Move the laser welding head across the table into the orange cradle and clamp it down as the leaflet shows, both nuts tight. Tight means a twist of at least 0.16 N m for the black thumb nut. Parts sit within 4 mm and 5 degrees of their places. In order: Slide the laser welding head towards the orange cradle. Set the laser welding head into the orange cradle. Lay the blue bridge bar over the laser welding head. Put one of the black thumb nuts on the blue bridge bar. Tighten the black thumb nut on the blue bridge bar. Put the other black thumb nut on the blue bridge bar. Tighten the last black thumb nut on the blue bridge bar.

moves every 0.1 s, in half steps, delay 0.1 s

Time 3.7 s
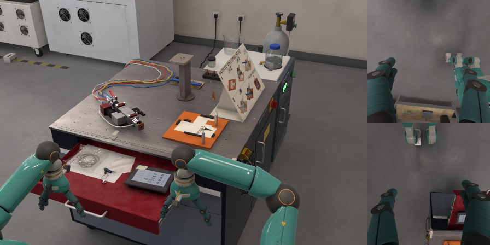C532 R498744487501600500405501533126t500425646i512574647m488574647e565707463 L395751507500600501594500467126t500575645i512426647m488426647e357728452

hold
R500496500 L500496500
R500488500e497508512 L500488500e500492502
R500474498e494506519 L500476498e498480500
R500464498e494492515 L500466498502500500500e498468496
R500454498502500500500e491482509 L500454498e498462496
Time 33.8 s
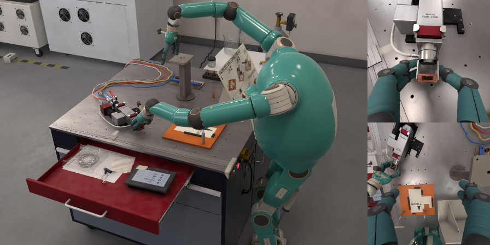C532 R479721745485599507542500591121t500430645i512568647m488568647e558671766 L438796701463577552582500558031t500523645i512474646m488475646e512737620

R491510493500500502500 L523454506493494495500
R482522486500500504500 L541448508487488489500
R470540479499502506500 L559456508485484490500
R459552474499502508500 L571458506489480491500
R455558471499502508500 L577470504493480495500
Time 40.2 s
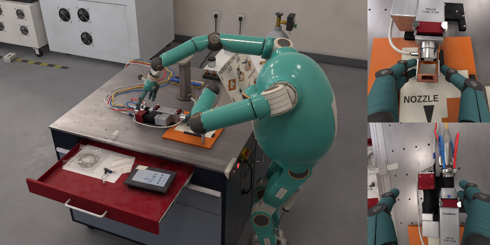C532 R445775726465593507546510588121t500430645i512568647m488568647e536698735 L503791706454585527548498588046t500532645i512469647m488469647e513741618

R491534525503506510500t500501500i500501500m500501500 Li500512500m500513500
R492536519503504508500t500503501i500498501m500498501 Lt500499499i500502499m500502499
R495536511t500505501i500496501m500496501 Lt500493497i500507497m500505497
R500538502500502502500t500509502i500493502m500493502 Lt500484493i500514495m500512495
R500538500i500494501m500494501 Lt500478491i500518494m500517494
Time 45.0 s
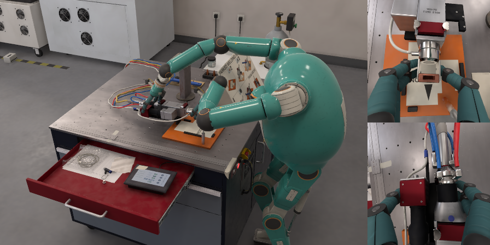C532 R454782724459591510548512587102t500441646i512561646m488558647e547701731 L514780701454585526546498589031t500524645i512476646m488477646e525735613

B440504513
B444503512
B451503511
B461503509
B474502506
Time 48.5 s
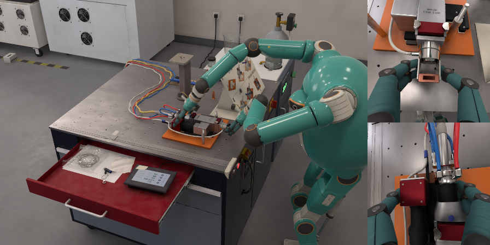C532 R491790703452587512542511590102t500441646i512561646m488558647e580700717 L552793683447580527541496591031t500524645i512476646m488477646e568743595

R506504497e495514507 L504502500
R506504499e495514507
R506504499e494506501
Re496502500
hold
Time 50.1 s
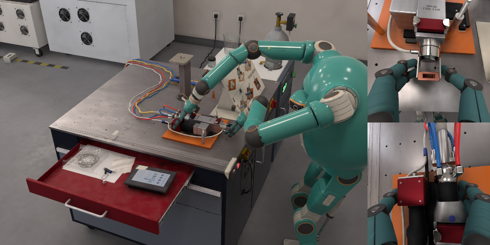C532 R491792703452587512542510590116t500433645i512567646m488566647e580703718 L553794683447580528541495591044t500531645i512469646m488471646e568744594

R504484500 L502482498
R508466499t500501500m500501500 L506466497
R512450499e505446508 L509450495
R516440498498502498500m500498500e509438511 L511440493500500502500
R524440501497502492500 L511438489500498502500
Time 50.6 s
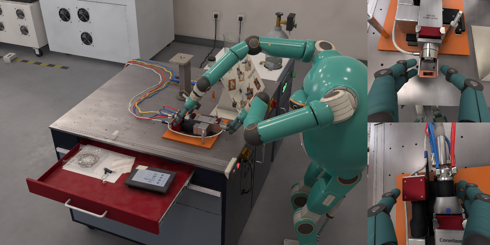C532 R493786702452587512542510590118t500433645i512566646m488569646e581696719 L554787683447580528541495591047t500533646i512469646m488469646e567741594

R529436507496500486500m500498500 L508438481500496500500
R538440516493498477500 L499454456500496496500
R547440521492498469500 L488470429497494494500
R551440523492498463500 L479482406495490491500
R553442522490496461500 L474486392495490491500
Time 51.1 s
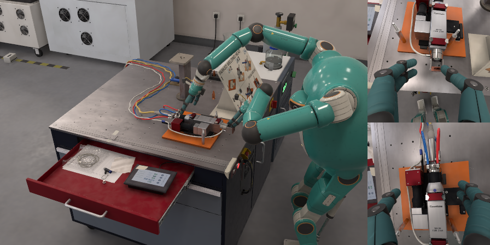C532 R502770705467594508543508590117t500433645i512566646m488566646e585684728 L555774673447581526538495592047t500533646i512468646m488469646e564735587

R549450521490496463500 L471490386495490491500
R542456519492498469500 L473490386495490489500
R532468515495498476500e502496500 L473490388495488489500
R521478512496498482500e502496496 L471490386495488491500
R511490505 L473490386495490491500
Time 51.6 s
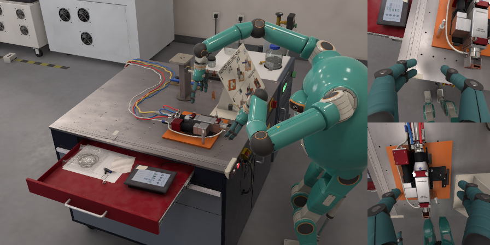C532 R515757710496600500543501590117t500433645i512566646m488566646e587682733 L548771642453586517529496596047t500533646i512468646m488469646e569728558

R504500502 L473492388495490489500
L474488392497490490500
L475490398497490490500
L478494412495492492500
L482494430495494492500
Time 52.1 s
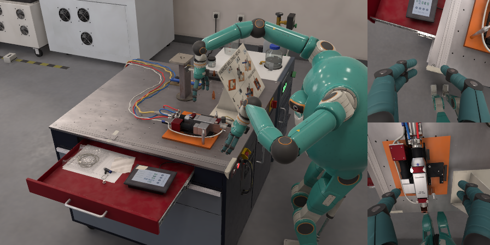C532 R517756711500600499542501591117t500433645i512566646m488566646e587682732 L541768612459591510519498598047t500533646i512468646m488469646e584718534

L486496449497494494500
L492496467
L496498482
hold
L500500500
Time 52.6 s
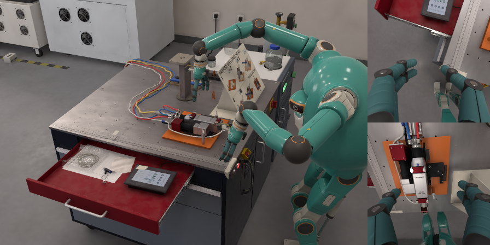C532 R517756711500600499543501591117t500433645i512566646m488566646e587682732 L538767599463592507516499599047t500533646i512468646m488469646e591713528

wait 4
L498502500
hold
hold
hold
B500499501
B501496504
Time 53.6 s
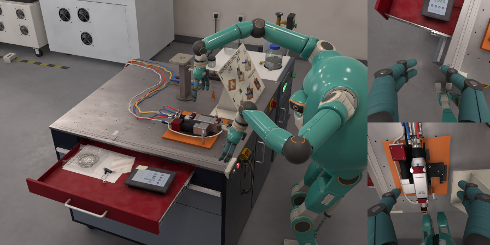C532 R517756711500600500542500591117t500433645i512566646m488566646e587682732 L537768599462592506516500599047t500533646i512468646m488469646e591713528

B501491508
B501486513
R500500504 B502482517
B502478521
B503475524
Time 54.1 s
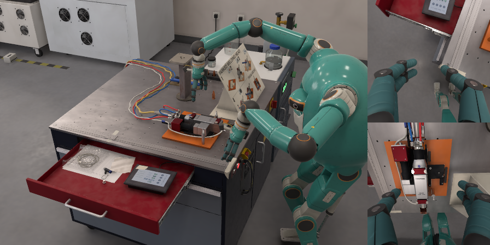C532 R514756711500600500538500592117t500433645i512566646m488566646e584682735 L540768600462592505511500599047t500533646i512468646m488469646e595713531

B503471528
B503469530
B504466532
B504464534
B504463535
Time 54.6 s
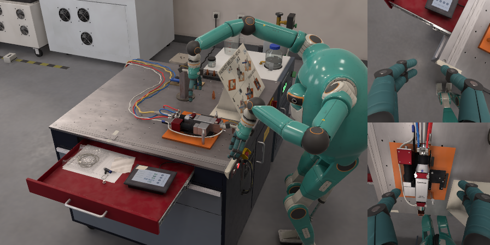C532 R509755711500600500528500596117t500433645i512566646m488566646e576682742 L547768604462592501500499600047t500533646i512468646m488469646e609713541

B505463536
B505463536
B504464535
B504464534
B504466533
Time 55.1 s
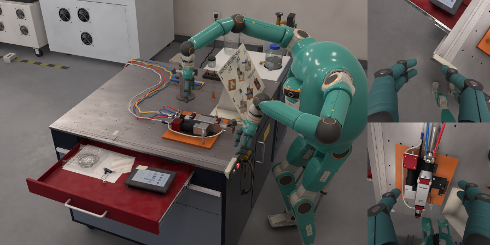C532 R502756711500600500515500599117t500433645i512566646m488566646e564682750 L554768609462592495487500599047t500533646i512468646m488469646e624713555

B504468530
B503471527
B503475525
B502479521
B502482517
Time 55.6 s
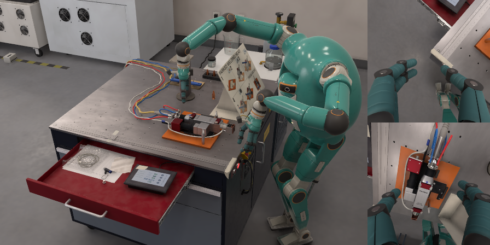C532 R496756710500600499504501600117t500433645i512566646m488566646e554682756 L559768614463592491476500597047t500533646i512468646m488469646e635713568

B501486513
B501490509
B500495505
hold
hold
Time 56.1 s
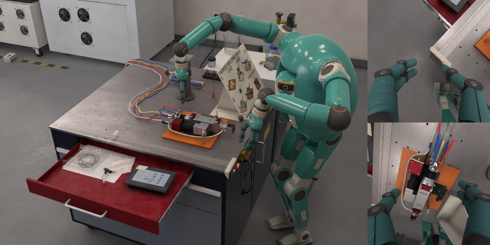C532 R494756709500600499500501600117t500433645i512566646m488566646e549682758 L560768616463592490473500596047t500533646i512468646m488469646e639713574

hold
hold
R500500504500498500500i500498500m500498500
R510502517500490500500t500509500i500490500m500490500
R520502536500480500500t500512500i500487500m500487500
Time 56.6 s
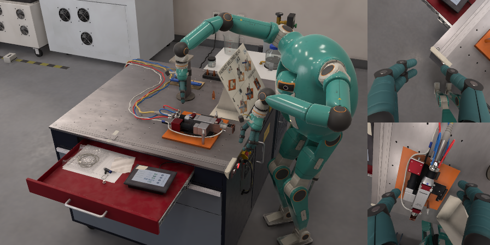C532 R495756709500600500499500600115t500433645i512565646m488565646e549682758 L560768616463592490473500596047t500533646i512468646m488469646e639713574

R531504561500468500500t500511500i500487500m500487500
R541506578500458500500t500507500i500487500m500487500
R548508589500450502500t500505500i500487500m500487500
R551510593500448502500t500505500i500487500m500487500e527478602
R551510595500448500500t500506500i500487500m500487500e533484597
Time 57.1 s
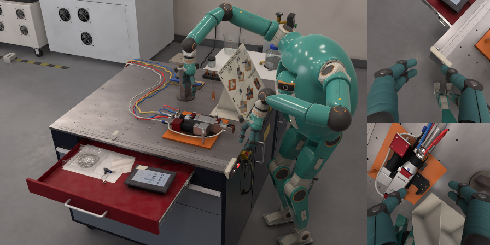C532 R505758729499600500463500593082t500447645i512545646m488545646e552676779 L560768616463592490473500596047t500533646i512468646m488469646e639713574

R551508595500448498500t500508500i500488500m500488500
R549508595500448500500t500510500i500488500m500488500
R549510595500448500500t500510500i500490500m500489500
R547510595502448500500t500510500i500495500m500495500
R545510596502448500500t500512500i500496500m500496500
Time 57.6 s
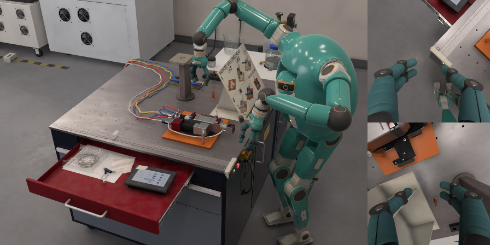C532 R519760754499600499423500564053t500459645i512529646m488529646e563675806 L560768616463592490473500596047t500533646i512468646m488469646e639713574

R541512598500446500500t500512500
R537512600500444500500t500502500i500498500m500498500
R533512601502444500500t500508498i500491498m500491498
R529514601502444500500t500502500i500499500m500499500
R524516604500442500500t500511498i500495499m500494499
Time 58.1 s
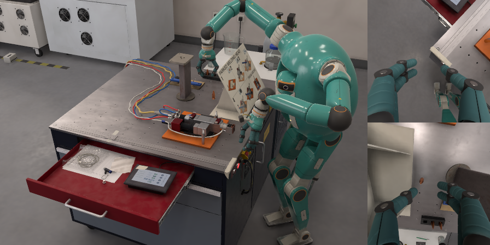C532 R530763781500600499402500518036t500470645i512523646m488523646e581681828 L560768616463592490473499596047t500533646i512468646m488469646e639713574

R515516603500442502500t500501501i500504501m500504501
R504516604502442502500m500503501
R493518601502440502500
R482518595500440500500
R472518588500442500500
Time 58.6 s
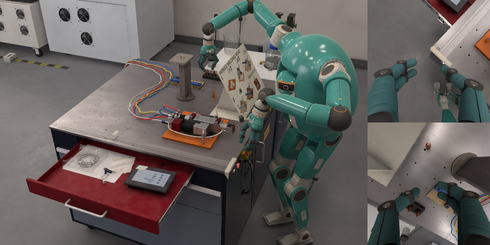C532 R532768810500600499407500464035t500473646i512525646m488525647e596686839 L560768616463592490473500596047t500533646i512468646m488469646e639713574

R456516575502442502500
R440516559502442504500
R420514537500442502500
R405514519500446502500e412502447
R410518508502454502500
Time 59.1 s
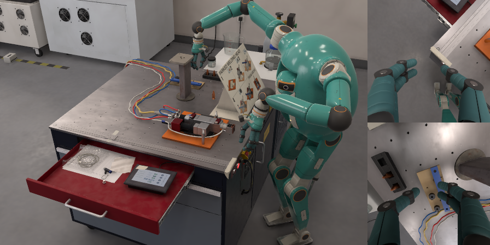C532 R516772826501600498438499421036t500473646i512526646m488525647e588687835 L561768616463592490473500596047t500533646i512468646m488469646e639713574

R424520504502464504500
R454530503502478502500
R482538502500490502500
R496528500
R500512500
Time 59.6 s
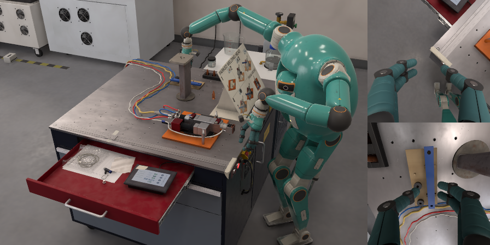C532 R502780827500600499458499409036t500473646i512526646m488525647e571692824 L560768616463592490473500596047t500533646i512468646m488469646e639713574

hold
hold
hold
R500516498
R501530494502500500500
R501542492
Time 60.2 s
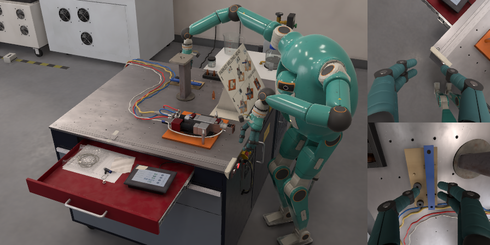C532 R502782826500600499458499409036t500473646i512526646m488525647e571693824 L560768616463592490473500596047t500533646i512468646m488469646e639713574

R501544492
R502542496e487516491
R500534498500498500500e489510489
R500530500
R500528500
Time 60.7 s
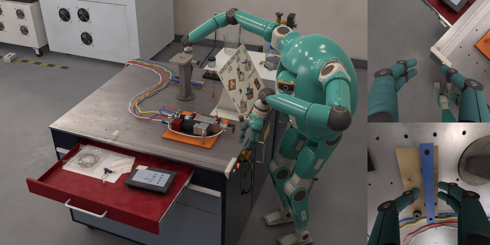C532 R503792825500600500459500409036t500473646i512526646m488525647e567697822 L560768616463592490473500596047t500533646i512468646m488469646e639713574

R500518500
hold
hold
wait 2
R500502500t500504500i500496500m500496500
Rt500511500i500489500m500489500
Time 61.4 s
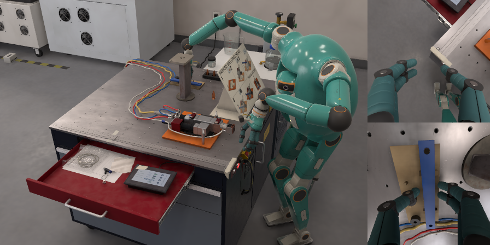C532 R503796825500600500459500409036t500473646i512526646m488525647e566699821 L560768616463592490473500596047t500533646i512468646m488469646e639713574

Rt500506498i500496499m500495499
Rt500502500i500498500m500498500
Rt500501500i500499500m500499500
Rt500511497i500492498m500491498
Rt500520492i500485495m500484494
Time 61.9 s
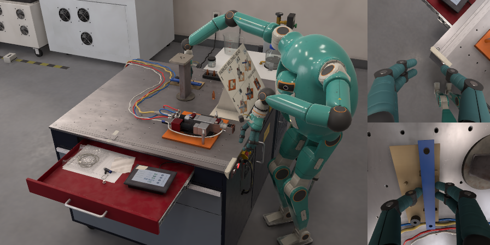C532 R503796825500600500459500409023t500480645i512520646m488520647e566699821 L560768616463592490473500596047t500533646i512468646m488469646e639713574

Rt500524489i500481493m500481492
hold
Rm500481493
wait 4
R502498500
hold
hold
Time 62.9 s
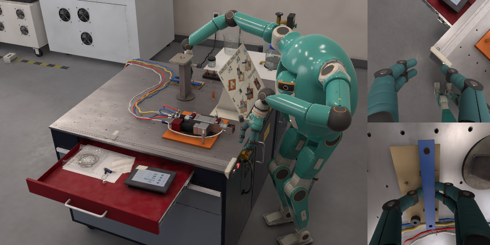C532 R503796825500600500459500409018t500482645i512518646m488517646e566699821 L560768616463592490473500596047t500533646i512468646m488469646e639713574

hold
R500480498
R500458500
R506438501
R517430504
R542434511
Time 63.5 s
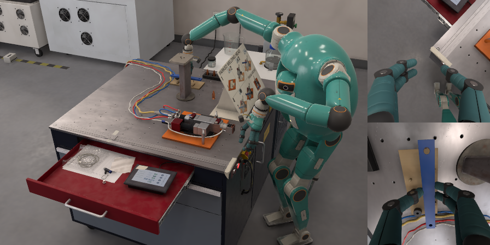C532 R504787825500600500459500409018t500482645i512518646m488517646e569695823 L560768616463592490473500596047t500533646i512468646m488469646e639713574

R568448519
R587464523500498500500
R595472520500500500500
R594470498500510498500
R583466469500522498500
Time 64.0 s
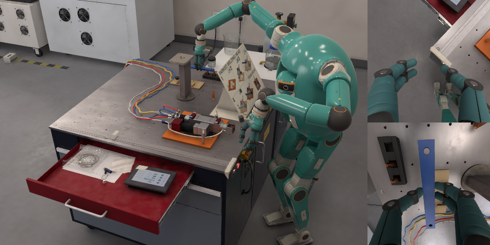C532 R525775829500600500458500409018t500482645i512517646m488517646e590688836 L560768616463592490473500596047t500533646i512468646m488469646e639713574

R555464436500536498500
R526466411500546498500
R503470399500548496500
R490472396498548496500
R483474397498548498500
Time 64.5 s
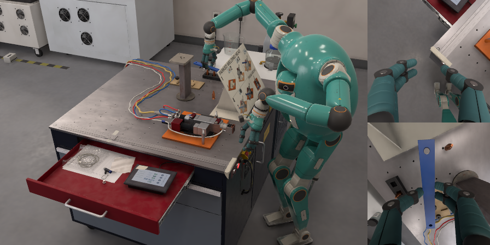C532 R534766809500600501428501430018t500482645i512517646m488517646e599687840 L560768616463592490473500596047t500533646i512468646m488469646e639713574

R481476398500548498500e437480463
R477478398500548498500e433474455
R475478398500546500500
R479486398500544498500
R478486396498542500500
